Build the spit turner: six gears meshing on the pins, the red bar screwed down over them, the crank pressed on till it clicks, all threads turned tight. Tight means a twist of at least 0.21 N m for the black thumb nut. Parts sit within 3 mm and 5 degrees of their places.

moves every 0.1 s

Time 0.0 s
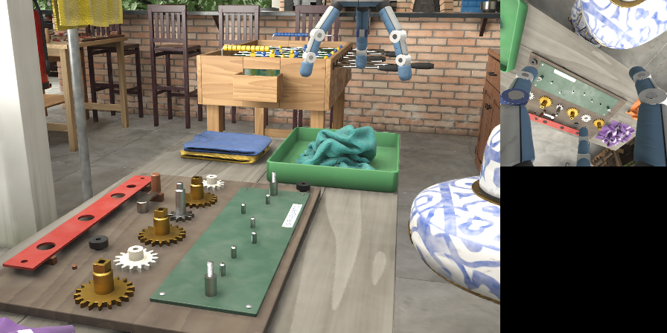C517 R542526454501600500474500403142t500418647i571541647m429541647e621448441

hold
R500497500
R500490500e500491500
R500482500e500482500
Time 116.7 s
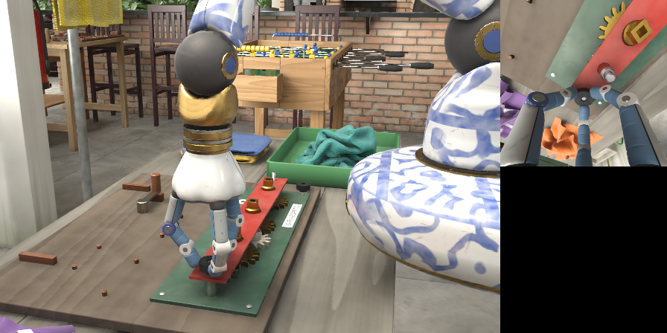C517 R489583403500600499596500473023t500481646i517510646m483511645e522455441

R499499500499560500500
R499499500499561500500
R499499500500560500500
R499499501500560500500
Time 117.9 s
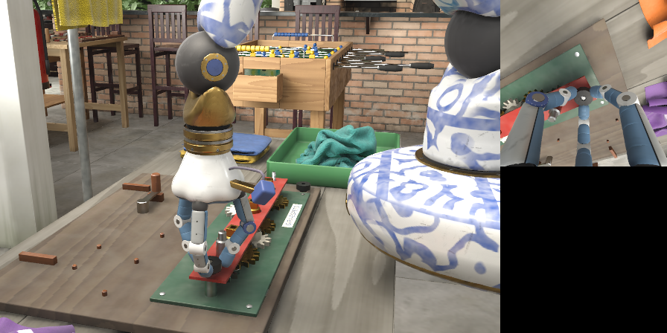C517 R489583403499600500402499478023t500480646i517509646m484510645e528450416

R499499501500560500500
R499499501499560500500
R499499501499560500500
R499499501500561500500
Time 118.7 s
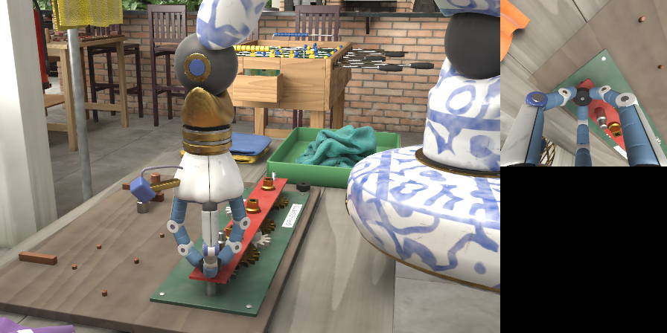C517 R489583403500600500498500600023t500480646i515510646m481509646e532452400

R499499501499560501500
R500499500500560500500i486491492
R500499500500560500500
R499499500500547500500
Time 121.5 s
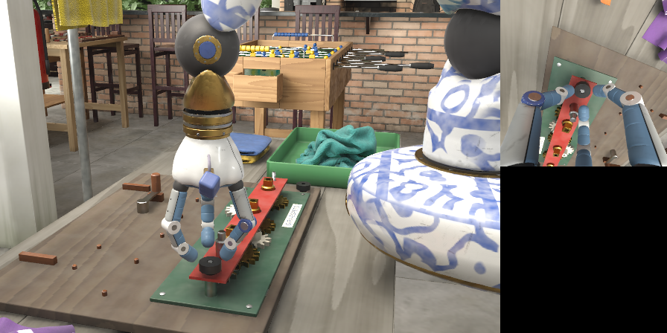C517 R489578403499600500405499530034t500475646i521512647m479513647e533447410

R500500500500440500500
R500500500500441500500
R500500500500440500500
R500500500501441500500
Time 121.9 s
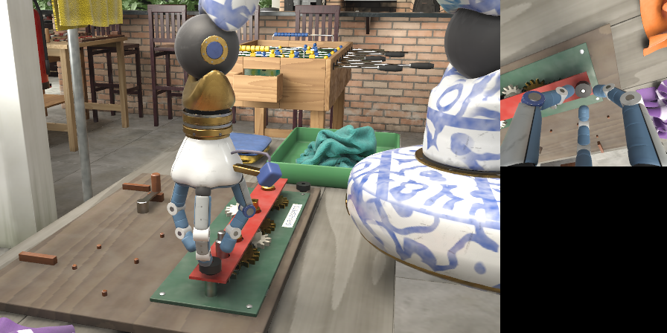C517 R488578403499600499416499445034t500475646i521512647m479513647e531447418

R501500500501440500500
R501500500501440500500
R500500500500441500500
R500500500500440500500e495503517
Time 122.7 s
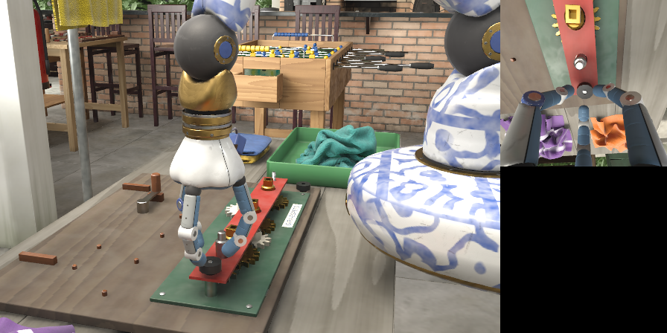C517 R488578403499600499570500429034t500475646i521512647m479513647e527449433

R500500500500441500500
R500500500500440500500
R500502500500440500500
R501506500501440500500
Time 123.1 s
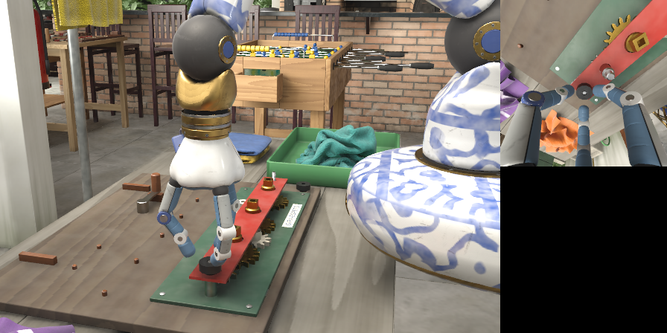C517 R488578403500600499600500509034t500475646i522512647m479513647e524453443

R500510500501440501500
R500511500500440500500
R501508500500454500500e490518522
R500503500500477500500
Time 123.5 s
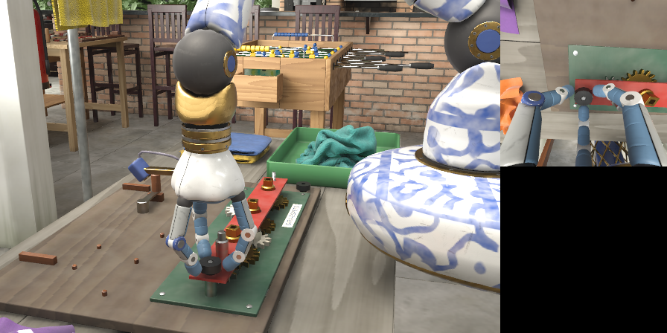C517 R488582403500600500562500579034t500475646i521512647m479513647e519460451

R500501500
hold
hold
Rt500505500i496497500m505497500
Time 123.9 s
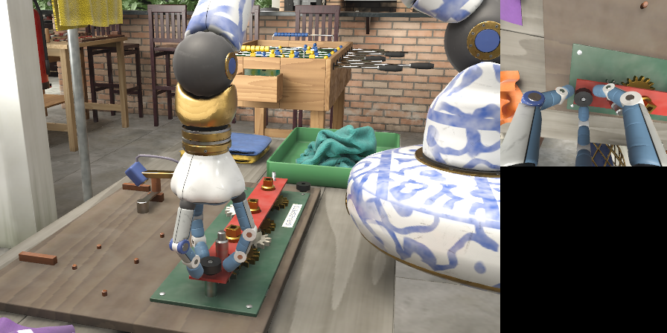C517 R488583403500600500557500582034t500475646i521512647m479513647e518461452

hold
Rt500505500i496497500m505497500
Ri495498500m501499500
Rt500501500i499500500m502498499
Rt500509496i489494494m512493494
Rt500515493i482490489m520488488
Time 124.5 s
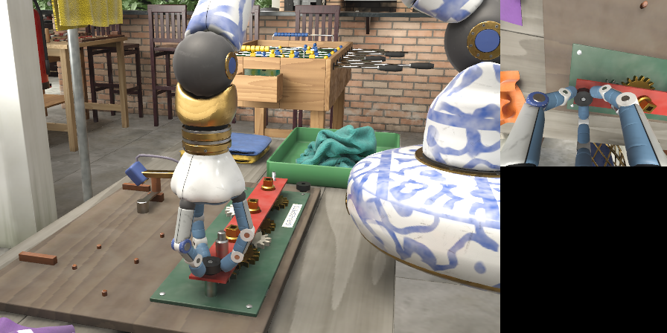C517 R488583403500600500558500582024t500480646i517509646m482510647e518461452

Rt500516493i481489489m521488488
R500499500499513500500i482490490
R500499500499537500500t500514493
R500499500500554500500i482491490m519487489
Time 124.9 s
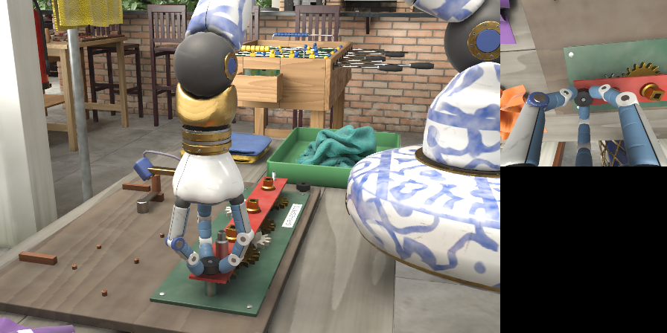C517 R488583403500600499582501557022t500481646i517508646m483511646e519460450

R500499500500561500500t500515493i480491489m520486488
R500499500500561500500t500517492i477490487m522485486
R500499500500561500500t500518490i475489484m525483483
R500499500500562500500t500519489i474488483m526482482
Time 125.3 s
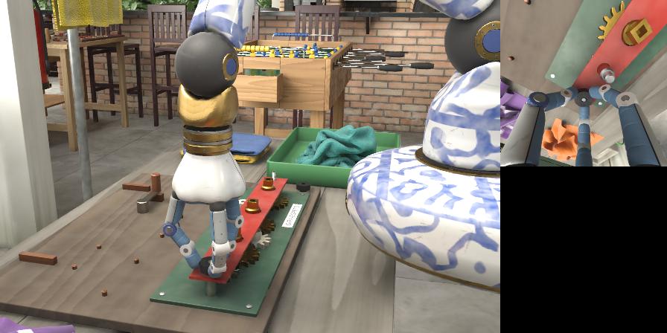C517 R488583403499600499596500472022t500482646i517508646m484511646e521455441

R500499500500561500500
R500498500499561500500t500519490i474488484
R499498499499561500500
R499498500500561500500
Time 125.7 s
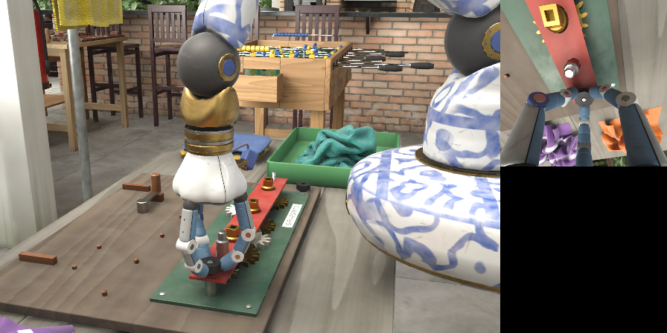C517 R489583403499600499537499407022t500482646i517508646m484511646e524452432

R499498499500561500500
R499498500499561500500
R498498500499560500500i473489484m525482483
R498498500500560500500
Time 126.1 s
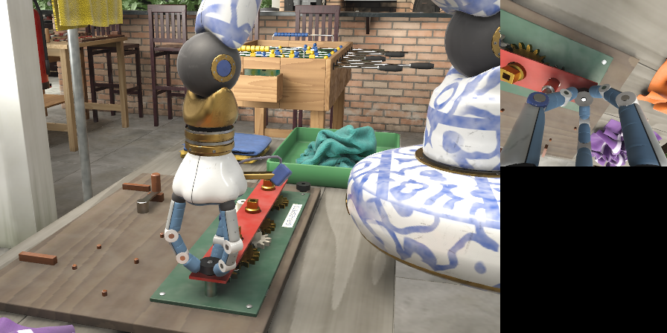C517 R489583403499600499451499413022t500481646i517508646m484511646e526450424

R498498500500562500500i472490483m524482483
R498498501499561500500
R499498501499561500500
R499498501500560500500
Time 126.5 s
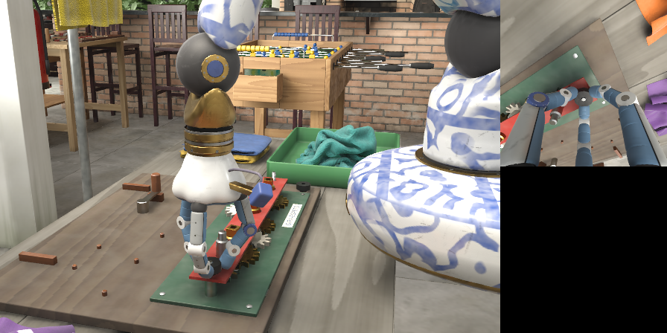C517 R489583403500600499401500484022t500481646i517508646m484510646e528450416

R499498501500561500500
R499498501500562500500
R499498502500561500500
R499498502500561501500
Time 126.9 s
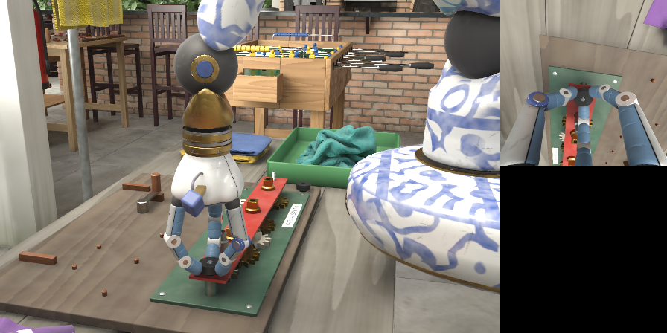C517 R489583403500600500426500567022t500481646i516508646m483510646e530450408

R500498502499561501500i473491483
R500499502499561500500
R500498501500561500500
R500498501500555500500
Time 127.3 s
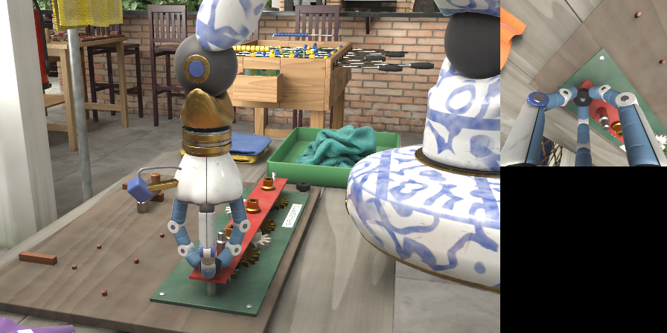C517 R489584403500600500505500600022t500481646i516508646m483510647e532452400

R500498501500544500500
R500498501500529500500
R500498500500514501500t500518491i476493487m523484485
Rt500520489i474491484m525482482
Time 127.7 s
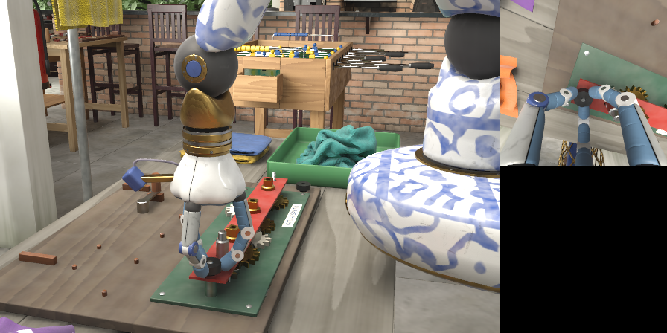C517 R489584403500600499540501592022t500481646i516508646m483510647e534453396

Ri473491484
hold
R500498501500509500500m525481482
R499498500500527500500
R499498500500540500500
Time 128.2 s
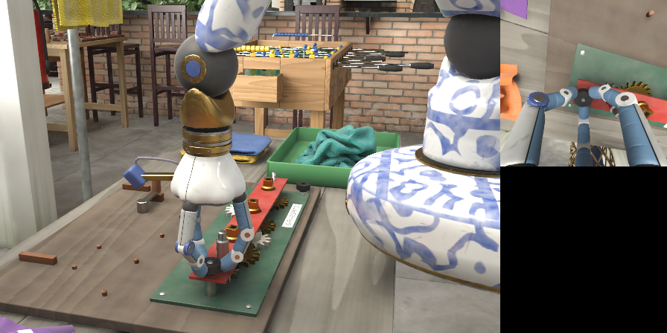C517 R489584403500600499555501584022t500482646i516508646m483511647e534454394

R498498500499544500500
R498498500499545501500t500519490i471493483m524479482
R498498501500545501500t500518491i470495483m522476482
R498498501500536500500i469497483m520473482
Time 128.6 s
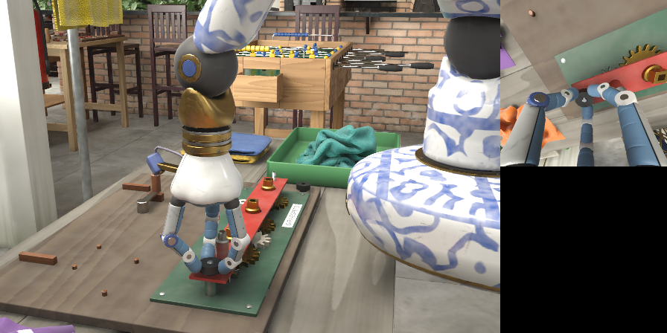C517 R488584403500600499594501535022t500483645i518505646m487516646e536456388

R498498501500519500500i469499483m519471481
Ri468500483m518469481
R499498500i468501483m518467481
hold
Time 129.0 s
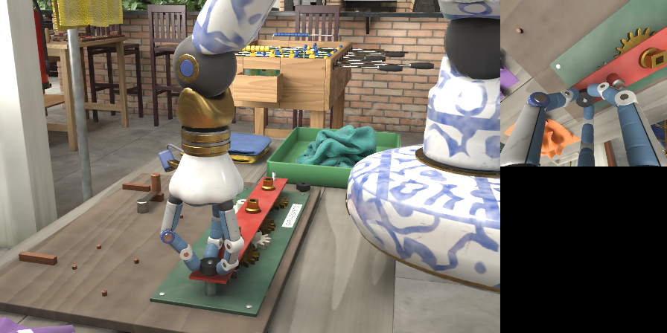C517 R488584403500600499598500520022t500484645i519504646m487517646e536457386

Rt500508496i482500493m513484491
Rt500501500i500499500m501500500
Rt500499500i501500500m499500500
Rt500498500i501501500m498500500
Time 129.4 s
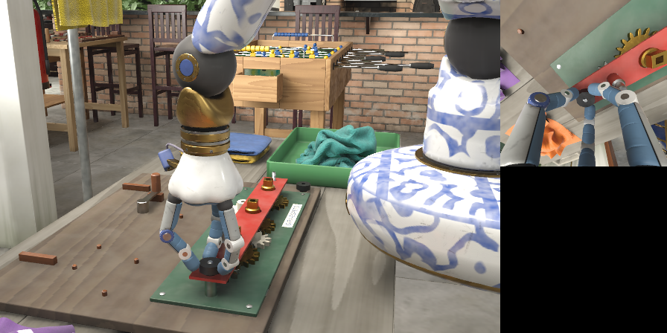C517 R488583403500600499598501519026t500483645i520505647m487520647e536457386

Rt500498499i501501499m498499499
Rt500497500i502502500m498499500
Rt500492501i506507500m492500500
Rt500492501i506509500m492499499
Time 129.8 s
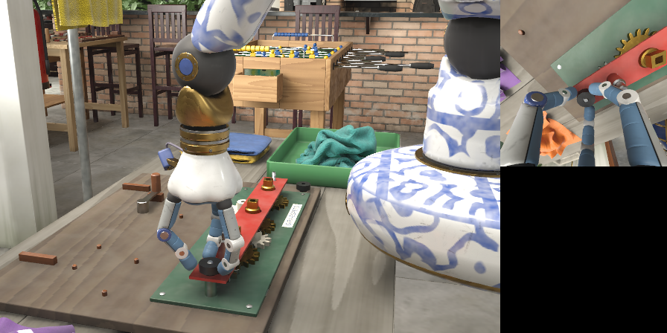C517 R488583403500600499598501519031t500479645i522506646m483521647e537457386

Rt500493501i506509500m491494499
R501500501i505509501m495495500
R501496502i505510501
R502489502i505510501m500498500
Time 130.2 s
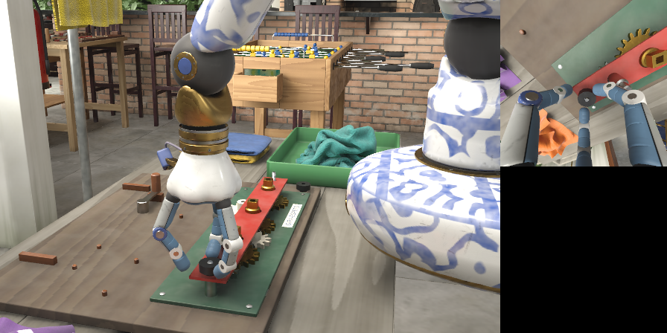C517 R488583402500600499598500519040t500472646i523512645m475516646e537457386

R504480505i505509501
R506470511499499500500
R509468522500494500500i501500501
R514475534500485500500i498495500
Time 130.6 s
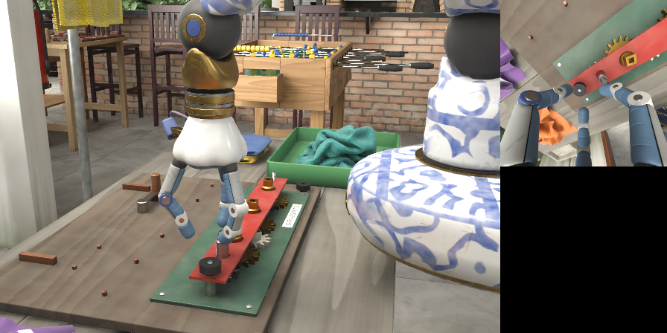C517 R490572408499600499597501523045t500472646i528520646m475514646e543449391

R518485543500473499500
R520493549501460499500i498496500
R519499548501452500500
R518500543501448500500i499499500e499490534
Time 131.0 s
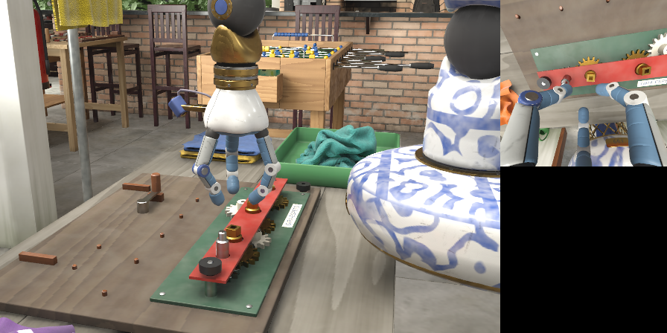C517 R497568427499600498573502569041t500472646i525515646m475514646e544441408

R516500539502446500500e500493530
R515500535502446499500
R513500534501446499500
R513501532501447500500
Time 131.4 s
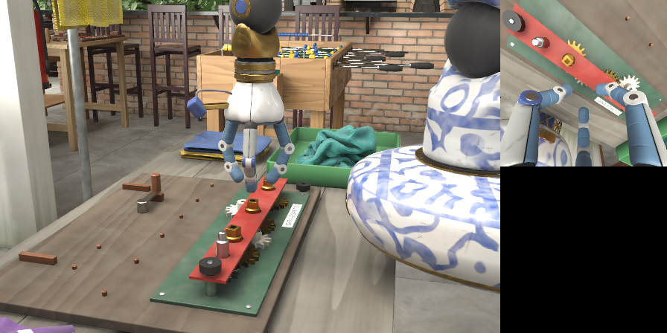C517 R503568443500600499502501600041t500472646i525514646m475514646e545438421

R513501531501446500500
R513500531501446500500
R512500531501447500500
R512500530500447499500
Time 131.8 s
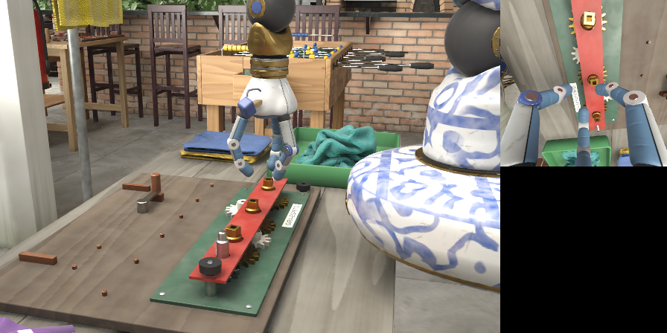C517 R508568456499600500430500572041t500472646i525514646m475514646e547437433

R512500531501447499500
R513501532501446500500
R514502533501446500500
R514503534501446500500
